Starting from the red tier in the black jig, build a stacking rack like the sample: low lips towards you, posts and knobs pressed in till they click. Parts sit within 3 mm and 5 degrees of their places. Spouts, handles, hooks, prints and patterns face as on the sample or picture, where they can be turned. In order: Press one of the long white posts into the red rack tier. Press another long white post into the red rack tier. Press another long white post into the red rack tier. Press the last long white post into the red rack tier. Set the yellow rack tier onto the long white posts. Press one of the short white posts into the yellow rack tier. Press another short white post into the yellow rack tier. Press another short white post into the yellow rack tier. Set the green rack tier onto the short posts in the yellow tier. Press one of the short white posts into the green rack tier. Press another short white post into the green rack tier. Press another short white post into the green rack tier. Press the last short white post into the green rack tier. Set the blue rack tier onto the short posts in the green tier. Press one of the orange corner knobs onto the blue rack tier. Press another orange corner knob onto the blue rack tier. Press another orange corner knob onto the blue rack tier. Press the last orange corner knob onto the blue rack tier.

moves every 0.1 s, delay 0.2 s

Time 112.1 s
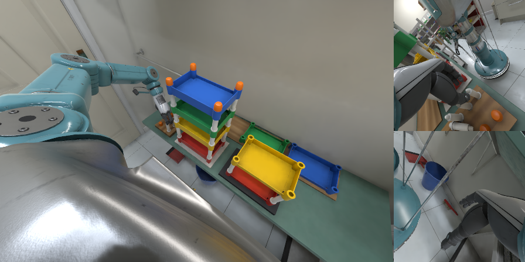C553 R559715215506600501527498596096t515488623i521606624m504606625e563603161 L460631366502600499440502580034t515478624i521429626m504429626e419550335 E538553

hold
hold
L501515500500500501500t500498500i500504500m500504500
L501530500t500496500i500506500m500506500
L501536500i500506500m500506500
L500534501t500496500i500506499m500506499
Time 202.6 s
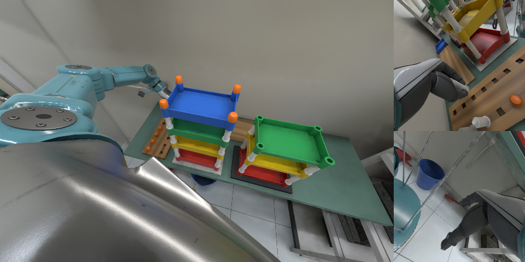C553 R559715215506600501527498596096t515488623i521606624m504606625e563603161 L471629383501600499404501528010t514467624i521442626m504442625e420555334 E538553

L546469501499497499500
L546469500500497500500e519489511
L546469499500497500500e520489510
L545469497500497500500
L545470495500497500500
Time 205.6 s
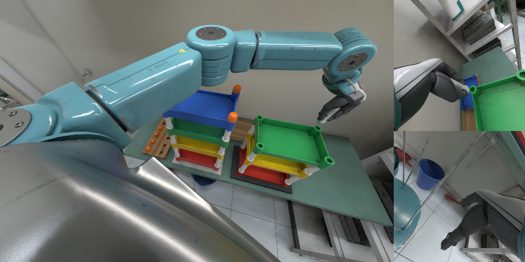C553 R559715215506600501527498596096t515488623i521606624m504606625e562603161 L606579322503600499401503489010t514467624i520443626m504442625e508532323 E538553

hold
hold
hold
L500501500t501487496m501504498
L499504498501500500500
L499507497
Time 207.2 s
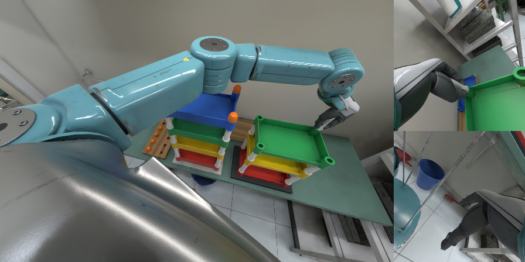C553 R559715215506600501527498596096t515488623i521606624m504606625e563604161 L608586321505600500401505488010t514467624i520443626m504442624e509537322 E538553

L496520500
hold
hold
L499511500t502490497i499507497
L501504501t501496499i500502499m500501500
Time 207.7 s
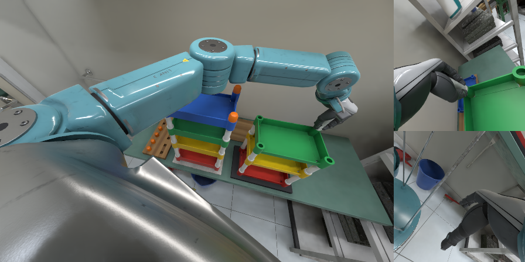C553 R559715215506600501527498596096t515488623i521606624m504606625e563604162 L608587321506600501401506488009t514467624i521444625m504442623e509537323 E538553

L501501501t500501500i500499500m500499500
L500498500t500501500
L500491500t500502500i500498500m500498500
L500480500t500502500i500498500m500497500
L500463500t500505500i500493500m500494500
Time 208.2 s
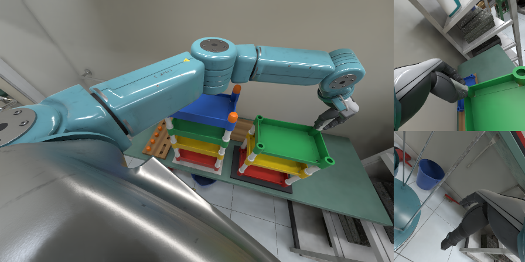C553 R559715215506600501527498596096t515488623i521606624m504606625e563603161 L607586320504600500401504488013t514469624i522442625m504441623e509536322 E538553

L499452502t500509500i500488500m500490501
L491462511t501507500m500492502
L481479521t501504500m500494501e481487516
L472491532499500500500m500497501e471495524
L466496539498500499500e465501528
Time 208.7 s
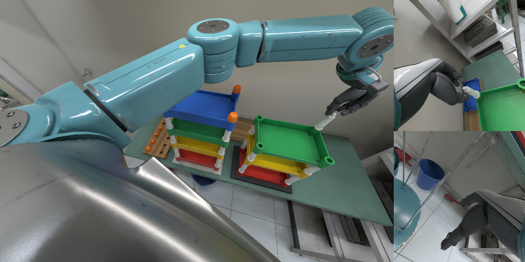C553 R559715215506600501527498596096t515488623i521606624m504606625e562604161 L605568324504600500401504488032t514477624i522430625m504431625e506528325 E538553

L463501541e462506527
L462504541498500500500e463506523
L461506540498500500500
L461508539498499500500
L461510538498499500500
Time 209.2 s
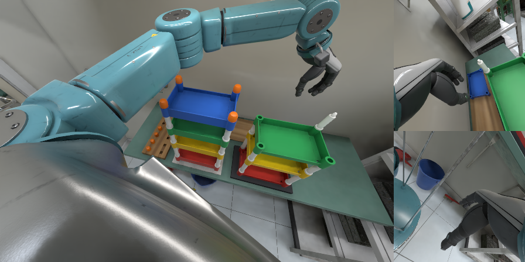C553 R559715215506600501527498596096t515488623i521606624m504606625e563603161 L588567342505600498401505488034t515478624i522429625m504429625e491529335 E538553

L461510538
L460512537499500500500
L460514536499500500500e470508508
L460515535498500500500
L459516534
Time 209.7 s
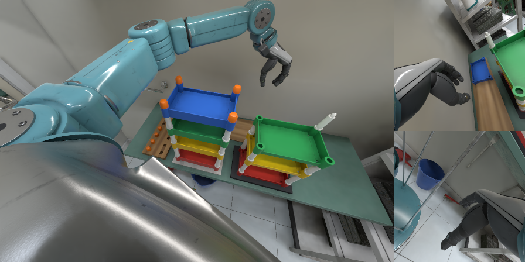C553 R559715215506600501527498596096t515488623i521606624m504606625e563603161 L567572362506600496401505487034t515478624i522429625m504429625e472535343 E538553

L458518532499500500500
L458520530499499499500
L458522528
L458524526499500500500e476510498
L458526524e479509498
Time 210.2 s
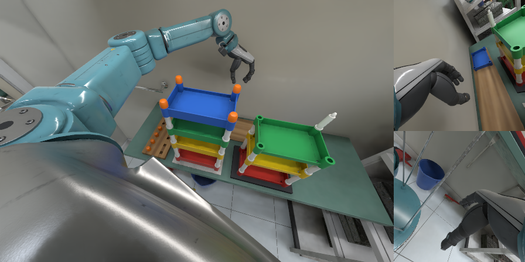C553 R559715215506600501527498596096t515488623i521606624m504606625e563603161 L543582381507599493401506486034t515478624i522429625m504429625e454542345 E538553

L457527522e479510497
L457529519
L457529518500499500500
L456530515
L456531513500499501500
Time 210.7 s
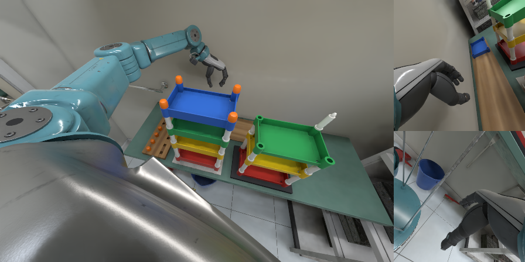C553 R559715215506600501527498596096t515488623i521606624m504606625e563603161 L522595392507599492401506487034t515478624i522429625m504429625e445547344 E538553

L456531511
L455531509
L454531506
L454530504501499501500
L453527500502499502500
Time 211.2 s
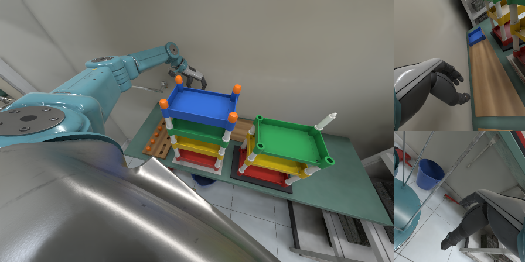C553 R559715215506600501527498596096t515488623i521606624m504606625e563603161 L499611399507599492401506485034t515478624i522429625m504429625e436554341 E538553

L451524497e477502491
L450520494502500502500
L450516490503499502500
L454511487503499502500
L460507486503500502500
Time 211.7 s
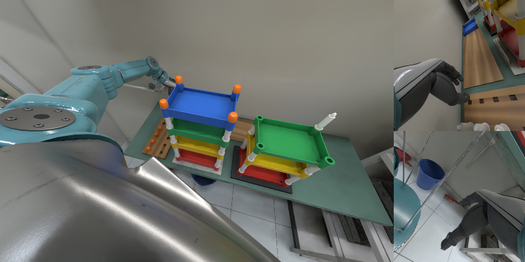C553 R559715215506600501527498596096t515488623i521606624m504606625e563603161 L473625398505600495401504484034t515478624i522429625m504429625e425557336 E538553

L472507488502500501500
L483508492502500501500
L492506496
hold
hold
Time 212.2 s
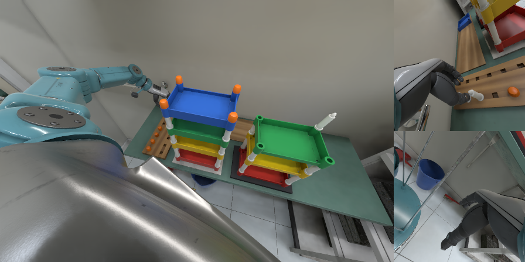C553 R559715215506600501527498596096t515488623i521606624m504606625e563603161 L454630392502600501401502484034t515478624i522429625m504429625e411554329 E538553

hold
L500515499499500500500t500495500i500504500m500505500
L500530498
L500537498t500495500i500505500m500505500
L500535499t500496500i500505500m500505500
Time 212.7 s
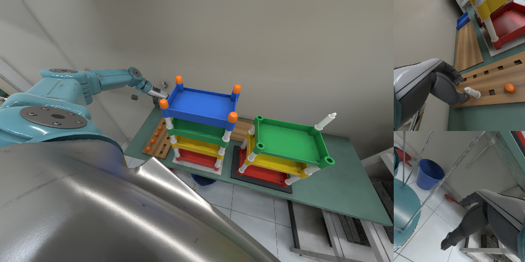C553 R559715215506600501527498596096t515488623i521606624m504606625e563603161 L454635392502600500401502484030t515476624i522431625m504431625e412556330 E538553

L500528500t500496500i500505500m500505500
L500519500i500505500m500505500
L500511500t500496500i500505500m500505500
L500505500i500505500m500505500
Lt500496500i500505500m500505500
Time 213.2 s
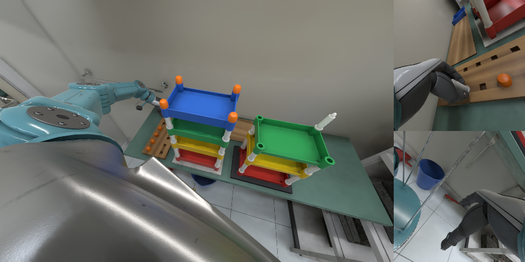C553 R559715215506600501527498596096t515488623i521606624m504606625e563603161 L454650392502600500401502484016t515470624i522439625m504439625e421567331 E538553

Lt500498500i499501500m500500499
Lt501493498i499504498m500501499
L500499500t501487496i499507497m500502498
L500492500t501486495m500504498
L502484501t500491497m500504499
L513478503e494484505
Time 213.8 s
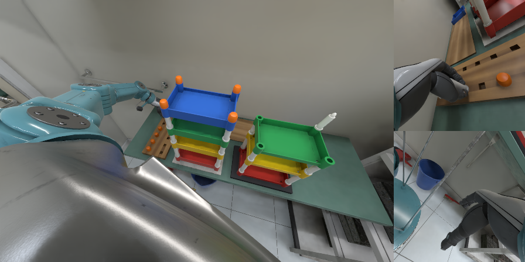C553 R559715215506600501527498596096t515488623i521606624m504606625e563603161 L454650392502600500401502484011t515467624i521441625m504441625e421567331 E538553

L526477505499502499500
L538476507498503499500
L547476507498504499500
L551475506499504499500
L551474504499504499500
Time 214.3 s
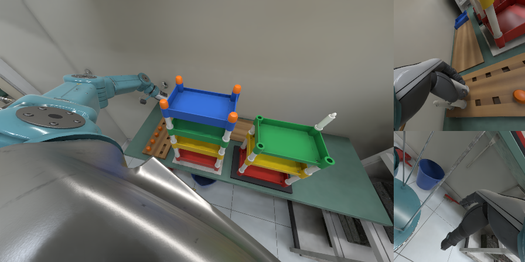C553 R559715215506600501527498596096t515488623i521606624m504606625e563603161 L466638394503600498401502487010t515467624i521442625m504441625e423561334 E538553

L550472502499504499500
L549471499499504499500
L547469496499503500500
L545467493499503500500e517486509
L543465490499504499500
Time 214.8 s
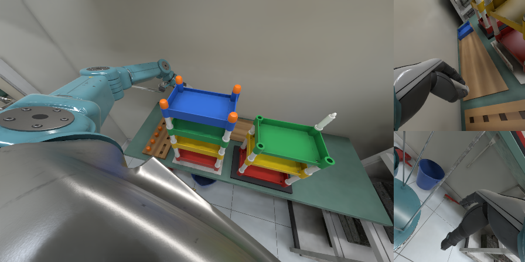C553 R559715215506600501527498596096t515488623i521606624m504606625e563603161 L490625395504600496400504494010t515467624i521442625m504441625e432558339 E538553

L541463487499504499500
L540463483499503499500
L539463480499503499500
L537464477500503500500
L536465475500503500500e513484505
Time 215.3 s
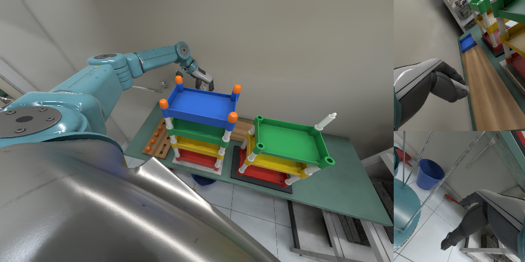C553 R559715215506600501527498596096t515488623i521606624m504606625e563603161 L513606389504600494400504500010t515467624i521442625m504441625e440551343 E538553

L536467472500503499500e512483504
L536469470500503499500
L536471467500503500500
L535473464500503500500
L535476462500503500500
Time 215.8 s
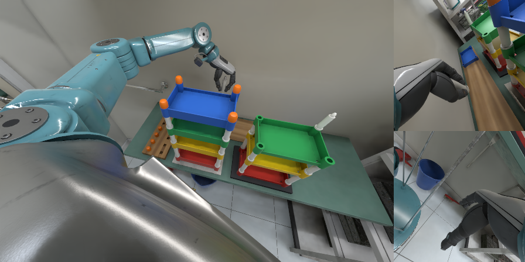C553 R559715215506600501527498596096t515488623i521606624m504606625e563603161 L535586373504600494400504506010t515467624i521442625m504441625e449542345 E538553

L536479461500503499500
L536483459500503499500e524488500
L535486458
L535488457501502500500
L535490456501502500500
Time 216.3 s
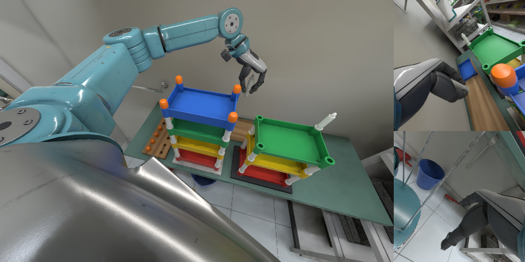C553 R559715215506600501527498596096t515488623i521606624m504606625e563603161 L552576354504600494401504511010t515467624i521442625m504441625e458538345 E538553

L535493455501502500500
L534495455500502499500e535490492
L534497455500502499500
L534499455501502500500
L534501454501502500500
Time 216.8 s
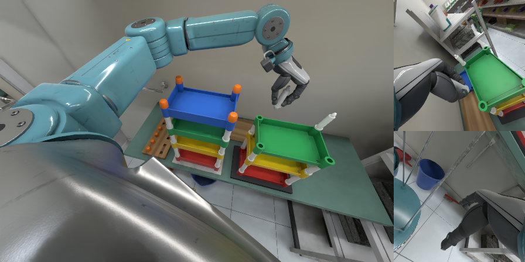C553 R559715215506600501527498596096t515488623i521606624m504606625e563603161 L572571328504600495401504514010t515467624i521442625m504441625e478532341 E538553

L534503454501502500500
L533506455501502499500
L532508456501502499500e535497477
L528512460
L524514466501502500500m501505498
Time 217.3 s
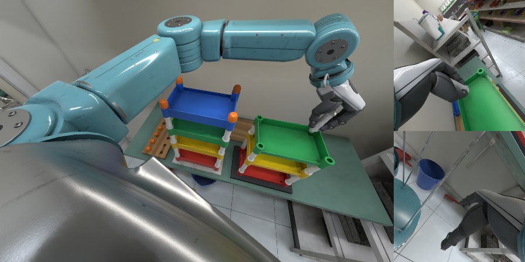C553 R559715215506600501527498596096t515488623i521606624m504606625e563603161 L590572304503600497402504518010t515467624i521442625m504441625e499531331 E538553

L516516477t501492498i500506498m501504498
L509515488
L503509495
L500503499500500499500
hold
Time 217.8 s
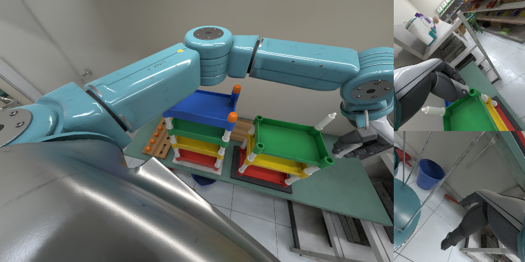C553 R559715215506600501527498596096t515488623i521606624m504606625e562603161 L599579291503600498402503520010t515467624i521442625m504442625e507533324 E538553

hold
hold
hold
L500502499501500501500
L499504497502500501500
L498506497502500501500
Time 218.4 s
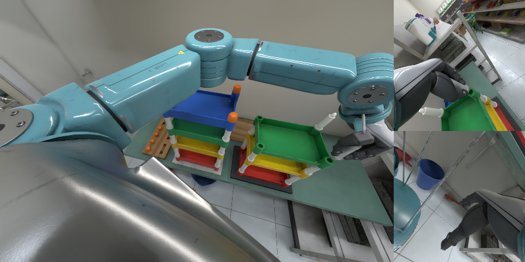C553 R559715215506600501527498596096t515488623i521606624m504606625e563603161 L600580291504600498402504520010t515467624i522442625m504442625e507534324 E538553

L498506499
L499506500
L500507500
L500509500
L500511500
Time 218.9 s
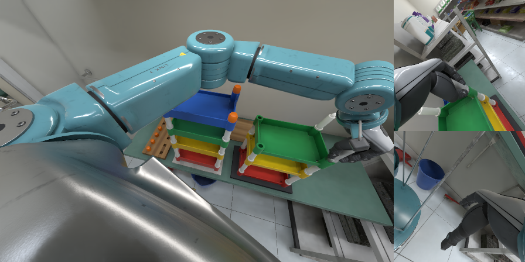C553 R559715215506600501527498596096t515488623i521606624m504606625e563603161 L599583290502600500402502520010t515467624i522442625m504442625e508534323 E538553

L500511501
L499513501t502490497
L499516501t502488497m500504499
L498518501t501487496i499506498
L497519501t501486496i499507498
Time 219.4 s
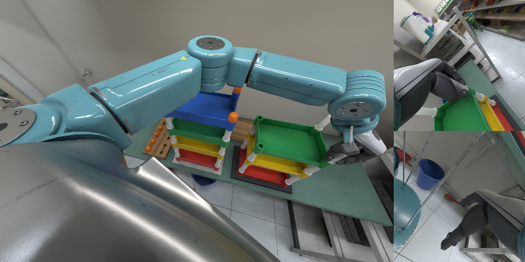C553 R559715215506600501527498596096t515488623i521606624m504606625e563603161 L600587290504600500402504520010t516468624i522444624m504443623e508537324 E538553

L496519502
L496520502
hold
hold
L499511501t501493498i500503499m500502500
L501504501t500501500i500501500m500501500
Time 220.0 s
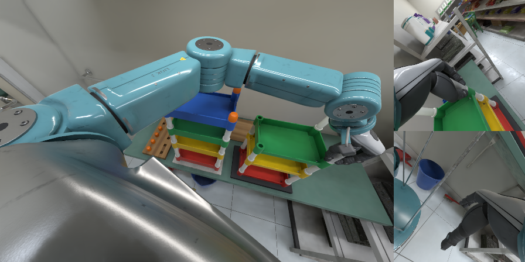C553 R559715215506600501527498596096t515488623i521606624m504606625e563604161 L600587290505600501402505521009t515468624i521444625m504442623e507537324 E538553

L501501501i500499500m500499500
L500498501t500501500i500498500m500498500
L500491501t500501500i500497500m500497500
L500480500t500503500i500497500m500497500
L500463500t500509500i500487500m500490501
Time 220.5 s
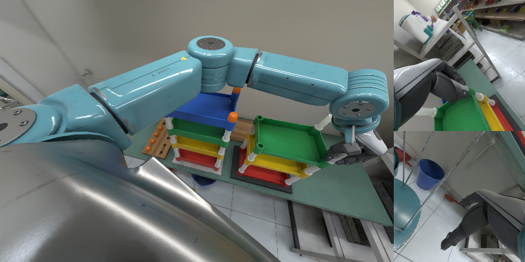C553 R559715215506600501527498596096t515488623i521606624m504606625e563603161 L599586290502600501402502520013t515470624i521442625m504441623e508537323 E538553

L499452502t500509500
L492460511t500505500m500492501e492477505
L484476522500499500500m500496501
L475490535500498500500
L469498544500498501500
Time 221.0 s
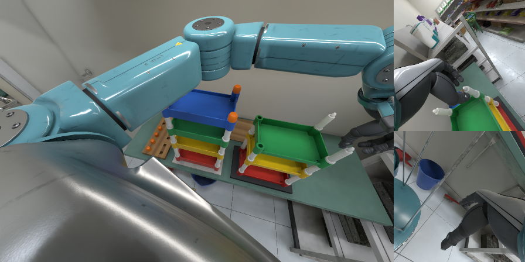C553 R559715215506600501527498596096t515488623i521606624m504606625e562603161 L597567293502600501402502520033t515478624i522429625m504430624e504526326 E538553

L467503547500498501500
L467506546e462506523
L466508545499498500500e460507521
L466510545e462508517
L466512545500498501500
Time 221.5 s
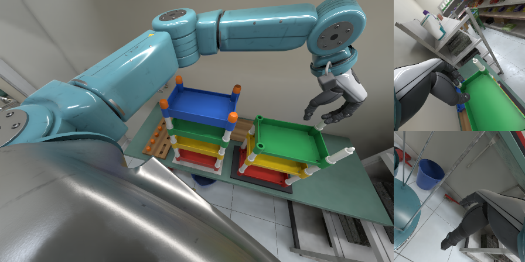C553 R559715215506600501527498596096t515488623i521606624m504606625e563603161 L582567314502600501402502517034t515478624i522428625m504429625e489529337 E538553

L466512545500498501500
L465514544500498501500
L466513544500497500500
L465515543500497500500
L465516542500497500500
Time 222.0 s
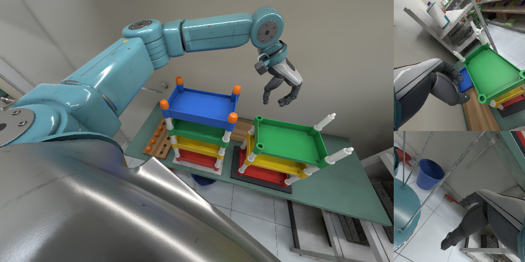C553 R559716215506600501527498596096t515488623i521606624m504606625e563604162 L562574340502600500401502513034t515478624i522428625m504429625e465536345 E538553

L464517541e472506502
L464518541500498501500
L463519540500497501500
L463520538501496500500
L462522537501496500500
